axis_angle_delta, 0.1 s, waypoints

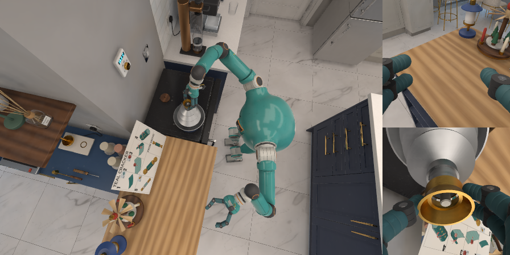R 516 -59 1202, 26 22 -94, -52 85 6, 41, tips 0 -31 145, 12 25 146, -12 30 147. L 400 559 1159, 81 49 -32, 52 -86 -1, 74, tips 0 46 146, 12 -45 146, -12 -45 147. Base. Camera 482 417 2135, 2 -33 -95, -100 2 -3

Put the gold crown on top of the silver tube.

right position: 0.0 0.0 -0.6; rotation: -0.41 0.90 -0.10 0.7; gripper: 2.7; thumb: 0.0 0.8 -0.2; index: 0.0 -0.6 -0.2; middle: 0.0 -0.8 -0.1
left position: 0.1 0.0 0.0; gripper: 7.4; thumb: 0.0 0.0 0.0; index: 0.0 -0.1 0.0; middle: 0.0 0.0 0.0
base: 0.1 0.0 0.0
